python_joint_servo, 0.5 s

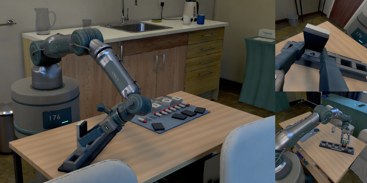R joints -7 68 55 -28 102 -30, 611 -48 86, -59 -53 -61, -67 74 -1, 46. Torso joints 124. Base. Camera 1773 -577 697, -80 51 -32, 53 84 2
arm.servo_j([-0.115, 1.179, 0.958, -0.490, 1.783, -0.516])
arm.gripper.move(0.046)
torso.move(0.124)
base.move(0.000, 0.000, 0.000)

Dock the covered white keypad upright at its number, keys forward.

arm.servo_j([-0.115, 1.203, 0.946, -0.489, 1.772, -0.510])
arm.gripper.move(0.044)
